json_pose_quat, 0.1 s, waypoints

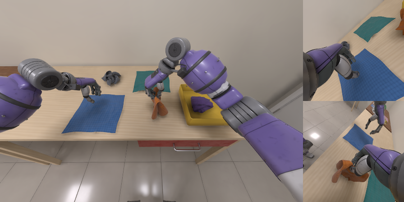R 510 -23 946, 1 -19 -98, 0 98 -19, 0, tips 16 42 122, 22 57 124, 5 57 124, -13 53 122. L 520 279 934, 1 0 -100, -99 17 -1, 34, tips 15 -22 124, 21 -71 125, 4 -72 125, -12 -72 122. Base. Head 0 48. Camera 172 0 1291, 67 0 -74, 0 -100 0
{"right": {"position": [0.510, -0.023, 0.946], "rotation": [0.003, -0.001, 0.995, -0.097], "gripper": 0.000, "thumb": [0.016, 0.042, 0.122], "index": [0.022, 0.057, 0.124], "middle": [0.005, 0.057, 0.124], "ring": [-0.013, 0.053, 0.122]}, "left": {"position": [0.520, 0.279, 0.934], "rotation": [0.002, -0.645, 0.764, -0.002], "gripper": 0.034, "thumb": [0.015, -0.022, 0.124], "index": [0.021, -0.071, 0.125], "middle": [0.004, -0.072, 0.125], "ring": [-0.012, -0.072, 0.122]}, "base": [0.000, 0.000, 0.000], "head": [0.002, 0.837]}

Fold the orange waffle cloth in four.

{"right": {"position": [0.485, -0.053, 0.955], "rotation": [0.001, -0.002, 0.995, -0.102], "thumb": [0.016, 0.051, 0.119], "index": [0.021, 0.049, 0.121], "middle": [0.004, 0.054, 0.123], "ring": [-0.013, 0.054, 0.122]}, "left": {"rotation": [0.001, -0.643, 0.766, -0.001], "thumb": [0.015, -0.023, 0.124], "ring": [-0.012, -0.071, 0.122]}, "head": [0.004, 0.834]}
